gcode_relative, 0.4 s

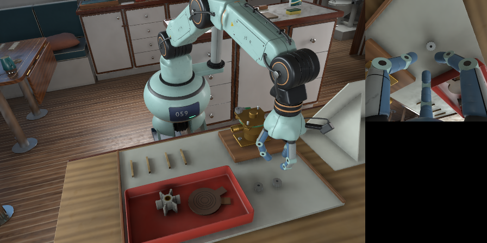R 621 124 100, -1 1 -100, 41 -91 -1, 35, tips 0 -26 146, 22 13 147, -22 13 147. Base. Camera 1073 -208 593, -81 15 -56, 24 97 -8

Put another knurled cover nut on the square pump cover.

G91 G1 X8.8 Y-3.3 Z-36.9 A0.0 B0.0 C8.3 S35.4
